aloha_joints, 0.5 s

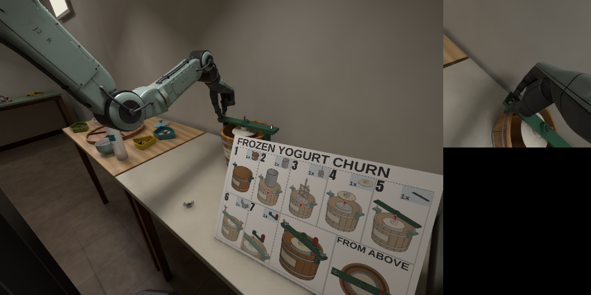R joints -31 23 85 2 -72 -2, 624 361 214, 0 0 -100, 83 56 0, 6, tips 18 37 149, 21 73 150, 8 53 89, -13 48 80. Torso joints 816. Base. Camera 303 -475 505, 30 84 -46, 92 -38 -10
[-0.548, 0.405, 1.489, 0.029, -1.251, -0.042, 0.06, 0.018, 0.037, 0.149, 0.021, 0.073, 0.150, 0.008, 0.053, 0.089, -0.013, 0.048, 0.080, 0.816, 0.000, 0.000, 0.000]

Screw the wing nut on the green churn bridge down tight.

[-0.698, 0.446, 1.422, -0.444, -1.391, 0.740, 0.04, 0.020, 0.039, 0.148, 0.021, 0.074, 0.150, 0.008, 0.053, 0.090, -0.013, 0.048, 0.080, 0.816, 0.000, 0.000, 0.000]
